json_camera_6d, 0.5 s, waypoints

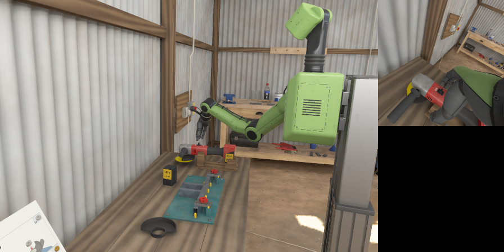R 50 65 1724, -22 97 12, 6 -11 99, 70, tips 15 5 124, 21 90 125, 4 89 125, -12 90 122. Base. Camera 1405, 2 -98 -21
{"arm": {"position": [0.050, 0.065, 1.724], "rotation": [-0.973, -0.228, 0.031, 0.058, -0.109, 0.992], "gripper": 0.070, "thumb": [0.015, 0.005, 0.124], "index": [0.021, 0.090, 0.125], "middle": [0.004, 0.089, 0.125], "ring": [-0.012, 0.090, 0.122]}, "base": [0.000, 0.000, 0.000]}

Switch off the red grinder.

{"arm": {"position": [0.014, 0.086, 1.732], "rotation": [-0.973, -0.229, -0.035, -0.015, -0.088, 0.996], "gripper": 0.070, "thumb": [0.015, 0.005, 0.124], "index": [0.021, 0.090, 0.125], "middle": [0.004, 0.090, 0.125], "ring": [-0.012, 0.090, 0.122]}, "base": [0.000, 0.000, 0.000]}
